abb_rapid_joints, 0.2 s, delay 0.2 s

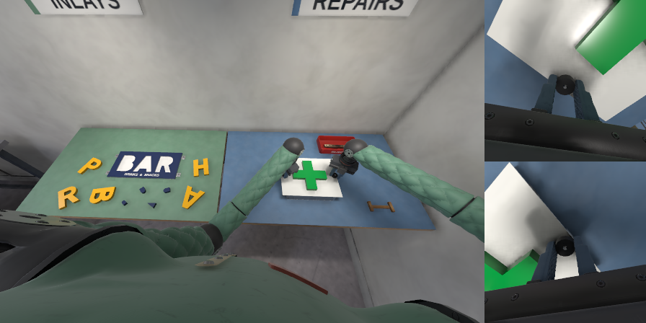R joints 43 53 -68 98 60 -77 -122, 702 -349 64, 0 -1 -100, -25 -97 1, 27. L joints 15 -5 -32 94 4 -109 161, 654 -91 64, 0 0 -100, -78 -62 0, 27. Torso joints 930. Base. Camera 134 8 859, 56 13 -82, 22 -98 -1
T_ROB_R: MoveAbsJ [42.7,52.6,-68.1,98.3,59.5,-77.2,-121.6], vmax, fine, tool0;
T_ROB_R: g_MoveTo 26.7;
T_ROB_L: MoveAbsJ [14.9,-5.2,-31.6,93.7,3.5,-108.6,161.3], vmax, fine, tool0;
T_ROB_L: g_MoveTo 26.6;
Set_torso [930.2];
Set_base [0.0,0.0,0.0];

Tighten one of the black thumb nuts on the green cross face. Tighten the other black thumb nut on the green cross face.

T_ROB_R: MoveAbsJ [37.8,51.2,-61.0,98.2,57.4,-80.4,-75.4], vmax, fine, tool0;
T_ROB_R: g_MoveTo 16.6;
T_ROB_L: MoveAbsJ [21.5,3.6,-42.7,93.8,17.5,-106.5,125.4], vmax, fine, tool0;
T_ROB_L: g_MoveTo 17.2;
Set_base [0.0,0.1,0.0];
